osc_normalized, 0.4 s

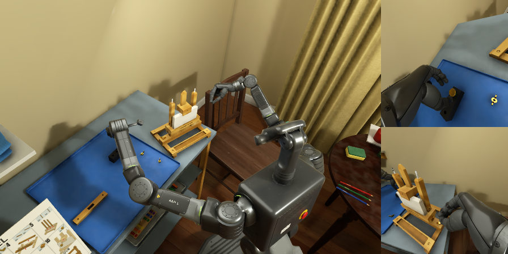R 634 -177 197, -9 67 -74, 96 27 13, 0, tips 14 40 123, 24 49 125, 6 49 125, -10 41 60, -21 40 54. L 722 330 97, 0 0 -100, -99 15 0, 36, tips 15 -21 124, 24 -72 125, 6 -72 125, -10 -40 66, -21 -39 60. Base. Camera -172 621 1137, 54 -44 -72, -58 -81 7

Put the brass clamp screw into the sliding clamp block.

[0.000, 0.000, 0.000, 0.000, 0.000, 0.000, 1.00, 0.000, 0.000, 0.000, 0.000, 0.000, 0.000, 0.000, 0.000, 0.000, 0.000, 0.000, 0.000, 0.000, 0.000, 0.000, -0.004, 0.005, -0.102, -0.004, 0.007, -0.027, 0.25, 0.000, 0.000, 0.000, 0.000, 0.000, 0.000, 0.000, 0.000, 0.000, 0.000, 0.000, 0.000, 0.000, 0.000, 0.000, 0.000, 0.000, 0.000]
